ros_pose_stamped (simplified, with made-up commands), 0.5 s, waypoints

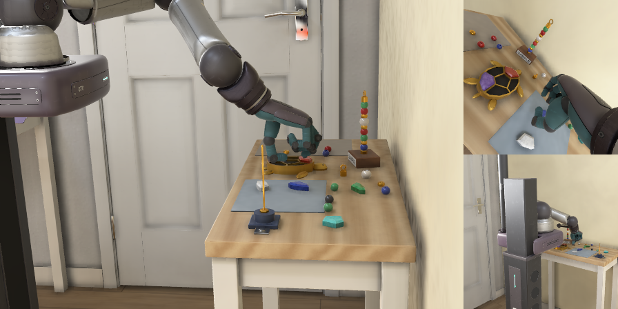R 532 66 45, 12 1 -99, 94 33 11, 14, tips 17 26 106, 17 68 108, 6 43 74, -10 40 66, -21 39 60. Base. Camera 628 -1136 386, -17 95 -26, 98 17 -4
pose: {position: {x: 0.5317, y: 0.0660, z: 0.0446}, orientation: {x: 0.579, y: 0.814, z: 0.036, w: 0.046}}
gripper: {position: 0.0144}
thumb: {thumb_x: 0.0174, thumb_y: 0.0262, thumb_z: 0.1060}
index: {index_x: 0.0171, index_y: 0.0681, index_z: 0.1078}
middle: {middle_x: 0.0063, middle_y: 0.0433, middle_z: 0.0740}
ring: {ring_x: -0.0102, ring_y: 0.0402, ring_z: 0.0659}
little: {little_x: -0.0214, little_y: 0.0387, little_z: 0.0596}
base: {forward: 0.0000, left: 0.0000, turn_left: 0.000}

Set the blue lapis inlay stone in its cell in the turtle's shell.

pose: {position: {x: 0.5427, y: 0.0305, z: 0.0262}, orientation: {x: 0.385, y: 0.923, z: 0.000, w: 0.001}}
gripper: {position: 0.0145}
thumb: {thumb_x: 0.0175, thumb_y: 0.0260, thumb_z: 0.1060}
index: {index_x: 0.0169, index_y: 0.0680, index_z: 0.1080}
middle: {middle_x: 0.0063, middle_y: 0.0433, middle_z: 0.0739}
ring: {ring_x: -0.0102, ring_y: 0.0402, ring_z: 0.0660}
little: {little_x: -0.0209, little_y: 0.0388, little_z: 0.0590}
base: {forward: -0.0002, left: -0.0002, turn_left: 0.000}
